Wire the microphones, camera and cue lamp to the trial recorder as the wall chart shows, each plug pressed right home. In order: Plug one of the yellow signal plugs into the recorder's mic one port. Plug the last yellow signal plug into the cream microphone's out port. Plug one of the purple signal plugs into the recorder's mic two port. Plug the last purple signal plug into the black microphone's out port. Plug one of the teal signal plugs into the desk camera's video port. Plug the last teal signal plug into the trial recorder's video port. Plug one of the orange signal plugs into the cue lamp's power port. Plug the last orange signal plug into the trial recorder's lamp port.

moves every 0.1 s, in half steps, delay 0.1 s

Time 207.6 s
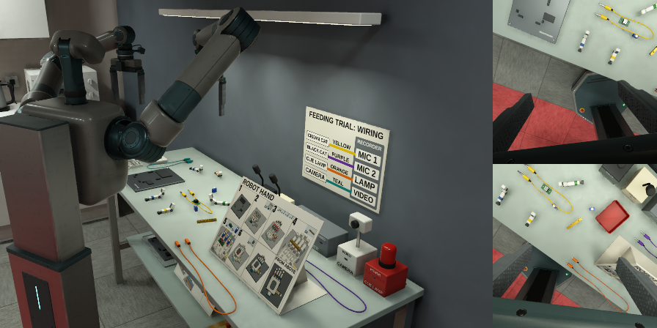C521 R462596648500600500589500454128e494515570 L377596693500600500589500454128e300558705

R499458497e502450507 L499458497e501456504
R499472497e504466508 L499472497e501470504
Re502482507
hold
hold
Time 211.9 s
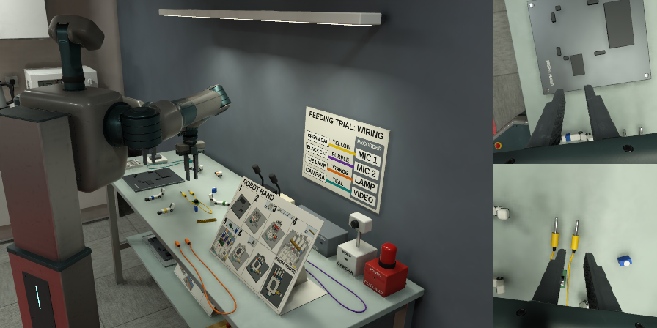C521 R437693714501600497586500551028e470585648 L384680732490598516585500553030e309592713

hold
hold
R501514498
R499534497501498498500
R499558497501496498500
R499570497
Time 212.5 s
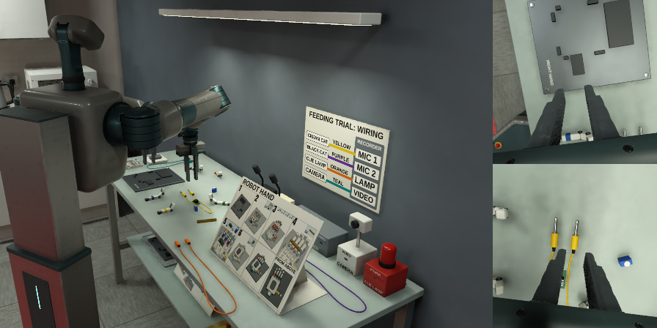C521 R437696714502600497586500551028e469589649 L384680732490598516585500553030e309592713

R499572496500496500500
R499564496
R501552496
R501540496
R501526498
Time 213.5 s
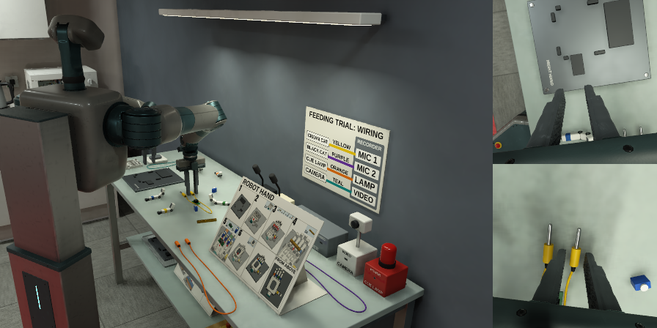C521 R437712714502600497585500553028e466601649 L384680732490598516585500553030e309592713

hold
hold
R501494496
R501474496
R501448496
R505416487
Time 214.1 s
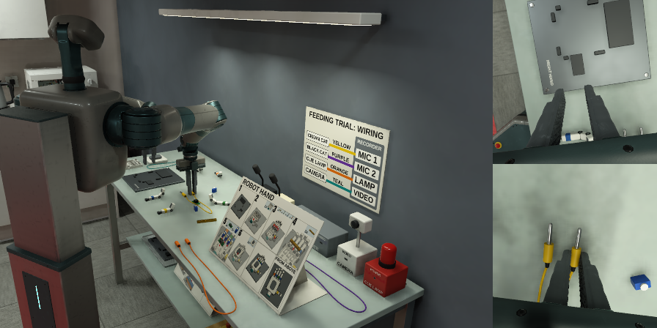C521 R437711714502600497585500553013e467599649 L384680732490598516585500553030e309592713

R510392472e541418487
R518384447500500500500e561400470
R528388425e571396459 L504498495
R535396406 L519502488
R540402397 L540510476500500500503
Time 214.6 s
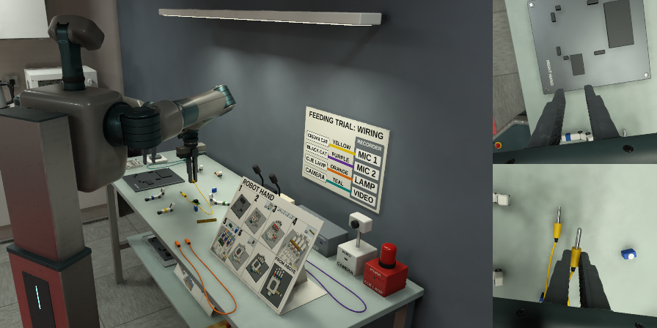C521 R440690706502600498585499553013e480579643 L384680732490598516585500553030e309592713

R541406394 L568518462
R541406394 L591524451500500500496e596522499
R542408392e569420422 L606528444e615522498
R542406392e565422417 L615530438
R540406391e560426413 L617532437
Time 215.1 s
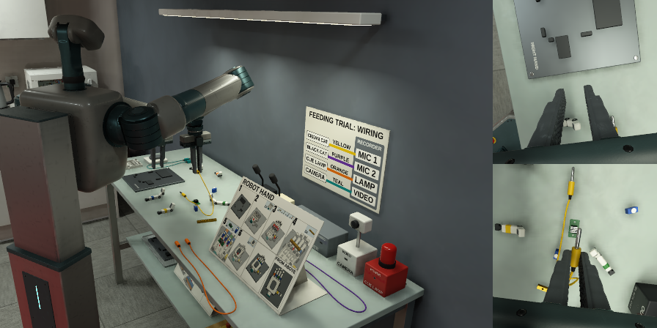C521 R449672686502600498585499553013e495561627 L400685724490598516585500553029e327596712

R539408393e557432408 L617532437
R537412399 L611530441
R535418406 L602526444
R528432421 L583522455
R521448440 L563516465
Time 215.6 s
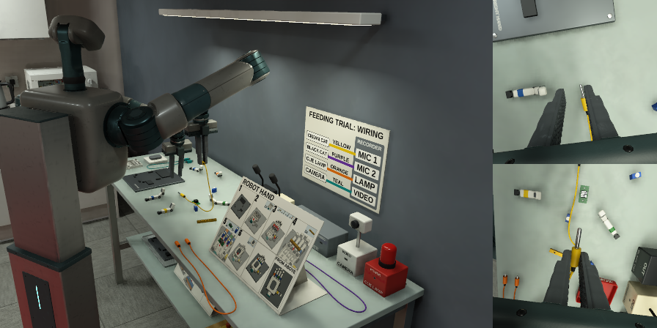C521 R457654666502600498585499553013e506548608 L422691713489598516585501553029e349602708

R511468462 L537510479
hold
L503500497500500500500
hold
hold
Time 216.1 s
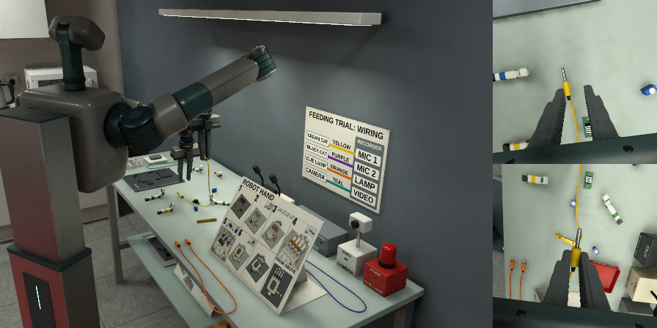C521 R459649660502600497585500553013e508546604 L429693709489598516585500553029e354604706

hold
hold
hold
R496498499 L496498501
hold
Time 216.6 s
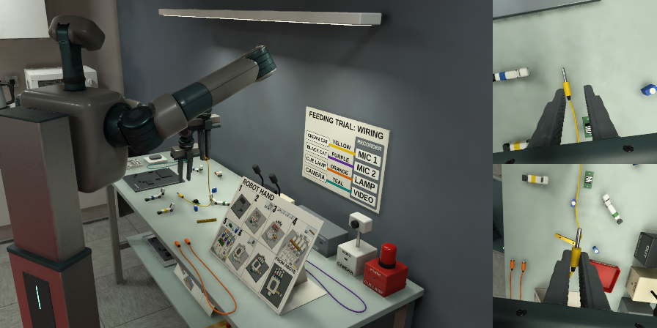C521 R459649660502600497585500553013e508546604 L429693709489598516585501553029e354604706

hold
R496498499 L496498499
hold
hold
L494514494501498498500
L489532490501496498500e499518497
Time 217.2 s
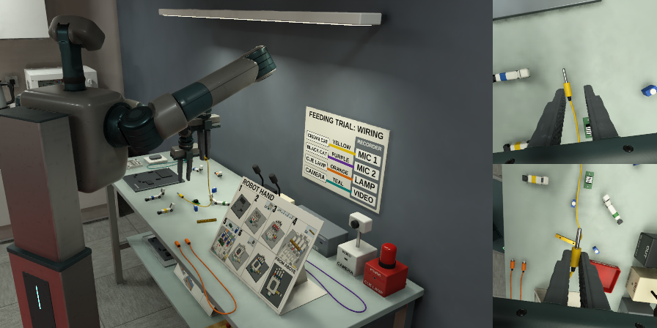C521 R459649660502600497585500553013e508546604 L429693710489598516585501553029e354604706

L482556483501494498500e498532495
L479570482500492500500
L481572483500494500500
L488564487
L492552493
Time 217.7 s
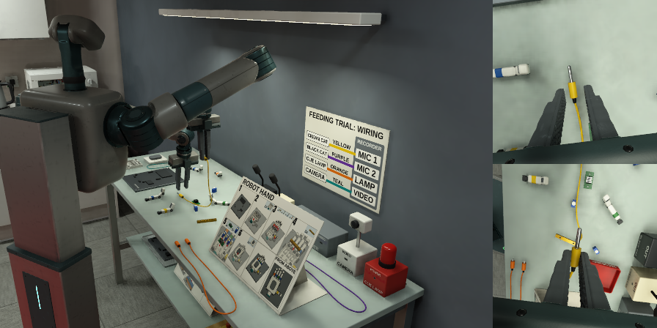C521 R459649660502600497585500553013e508546604 L426705707489598516583500556029e353611705

L497542497
L499526497
L499512497
hold
hold
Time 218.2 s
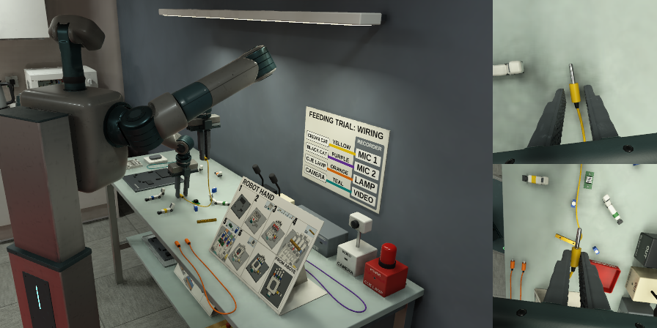C521 R459649660502600497585500553013e508546604 L425712706489598516582500557029e353615703

hold
L498498499500500500471
hold
hold
hold
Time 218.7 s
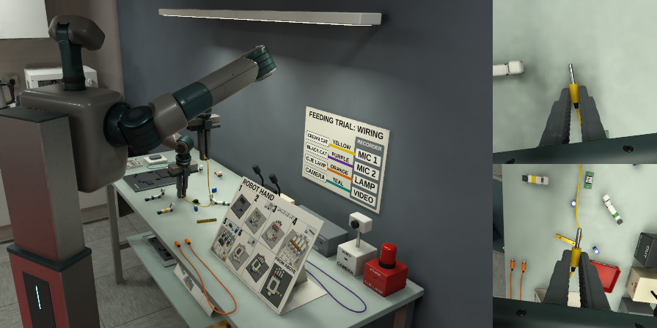C521 R459649660502600497585500553013e508546604 L425712706489598516582500557013e353615703

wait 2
R496490499 L498474499
R496482499 L498446499e497466509
R496478501502504501500 L497406501501504498500e492438518
R495486502502510501500 L495378502500510500500
R492508506504520501500 L492360506500520500500
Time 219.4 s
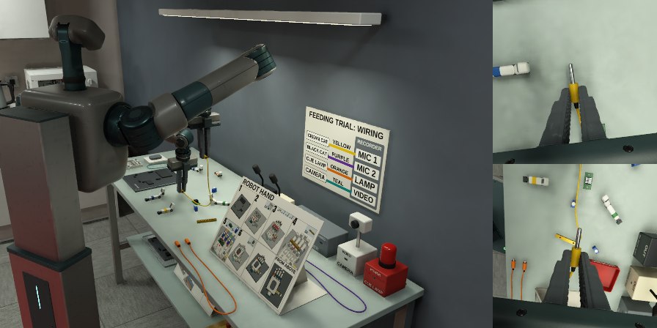C521 R459647660502600497586500551013e508545603 L425700707490598516584499555013e351607706

R490534511506530502500e493512519 L491352507498532499500
R495552515506538502500e498526523 L492352512498540499500
R504556520508544503500e506540519 L496356511497546501500
R523548525508546501500e521556505 L503372510497548501500
R546534533510548501500 L513390505497550501500
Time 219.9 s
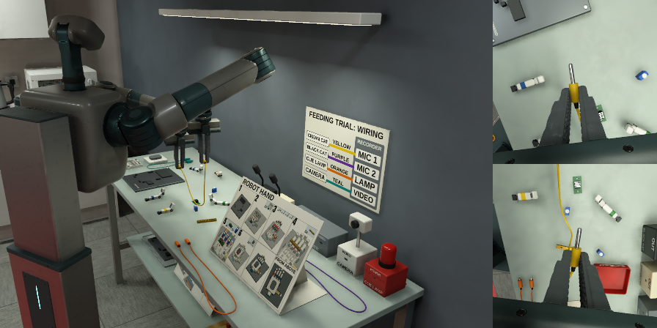C521 R459655664500600501596500528013e509550606 L424671709495598517595499531013e345589710

R571520539511550499500 L521412501497550501500
R592506545511550499500 L528428499497552501500
R608496548509550499500 L532446498497552501500
R620488550509548499500 L537458496496552499500
R628482553509550499500e526532475 L540468495496552499500e520484490
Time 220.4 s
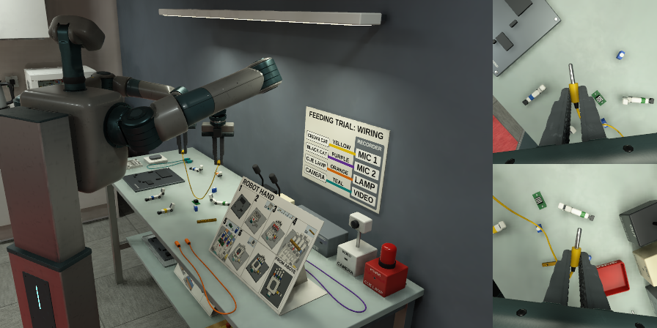C521 R477657673501600507600499493013e514556600 L430657709501599516600500495013e346582709

R632478554510548497500e522532480 L541472493498550499500
R628478551510548497500 L541474493498548499500
R621478548508544496500 L539476492498546499500
R601482539508538496500 L532478494498538499500
R576484533506528496500 L523484495498530499500
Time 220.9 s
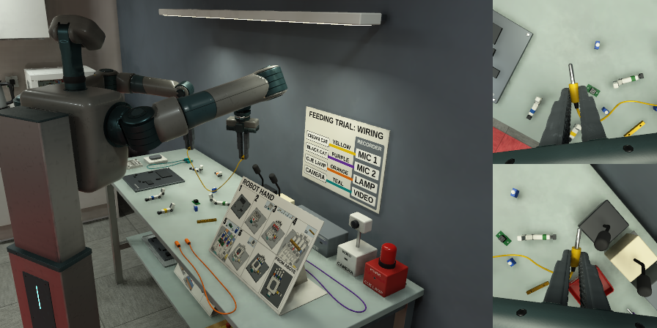C521 R502654684505599511593500462013e518561597 L439652708505599513593500463013e350579708

R544488519505518498500 L511490498501518498500
R520492509
hold
L496496499500502500500
hold
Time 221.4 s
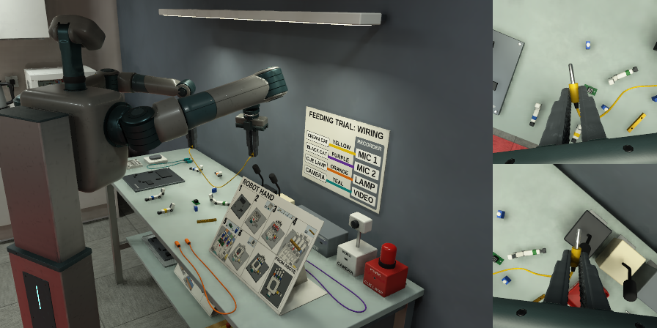C521 R508653686506599513589500455013e518561597 L441651708507599513589499455013e351579708

hold
hold
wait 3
R496496501
hold
hold
